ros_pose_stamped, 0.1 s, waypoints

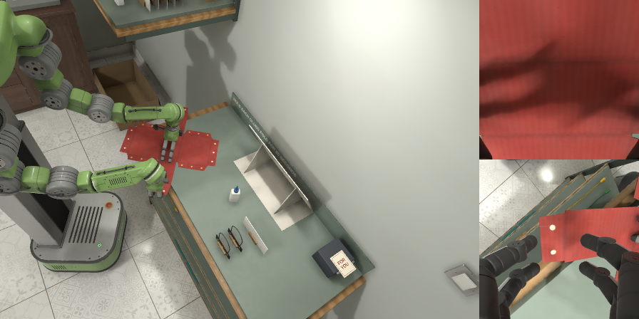R 504 -65 868, 3 29 -96, 9 95 29, 47, tips 18 -32 147, 18 32 147, -18 32 147, -18 -32 147. L 530 202 814, -7 1 -100, 15 99 0, 126, tips 18 101 127, 18 -101 130, -18 -102 129, -18 102 129. Base. Camera 656 -764 2108, 14 57 -81, 99 -3 15
right_pose: {position: {x: 0.5043, y: -0.0650, z: 0.8685}, orientation: {x: 0.046, y: 0.988, z: 0.148, w: 0.007}}
right_gripper: {position: 0.0475}
right_thumb: {thumb_x: 0.0184, thumb_y: -0.0316, thumb_z: 0.1469}
right_index: {index_x: 0.0184, index_y: 0.0319, index_z: 0.1468}
right_middle: {middle_x: -0.0184, middle_y: 0.0319, middle_z: 0.1468}
right_ring: {ring_x: -0.0184, ring_y: -0.0319, ring_z: 0.1468}
left_pose: {position: {x: 0.5302, y: 0.2023, z: 0.8140}, orientation: {x: -0.074, y: -0.997, z: -0.002, w: 0.034}}
left_gripper: {position: 0.1261}
left_thumb: {thumb_x: 0.0184, thumb_y: 0.1015, thumb_z: 0.1271}
left_index: {index_x: 0.0184, index_y: -0.1008, index_z: 0.1296}
left_middle: {middle_x: -0.0184, middle_y: -0.1022, middle_z: 0.1285}
left_ring: {ring_x: -0.0184, ring_y: 0.1022, ring_z: 0.1286}
base: {forward: 0.0000, left: 0.0000, turn_left: 0.000}

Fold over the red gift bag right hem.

right_pose: {position: {x: 0.5043, y: -0.0630, z: 0.8325}, orientation: {x: 0.043, y: 0.988, z: 0.148, w: 0.011}}
right_gripper: {position: 0.0480}
right_thumb: {thumb_x: 0.0184, thumb_y: -0.0318, thumb_z: 0.1469}
right_index: {index_x: 0.0184, index_y: 0.0322, index_z: 0.1470}
right_middle: {middle_x: -0.0184, middle_y: 0.0321, middle_z: 0.1470}
right_ring: {ring_x: -0.0184, ring_y: -0.0321, ring_z: 0.1470}
left_pose: {position: {x: 0.5282, y: 0.2024, z: 0.8100}, orientation: {x: -0.079, y: -0.987, z: -0.011, w: 0.142}}
left_thumb: {thumb_x: 0.0184, thumb_y: 0.1005, thumb_z: 0.1269}
left_index: {index_x: 0.0184, index_y: -0.1014, index_z: 0.1290}
left_middle: {middle_x: -0.0184, middle_y: -0.1019, middle_z: 0.1289}
left_ring: {ring_x: -0.0184, ring_y: 0.1027, ring_z: 0.1276}
base: {forward: -0.0001, left: -0.0002, turn_left: 0.000}
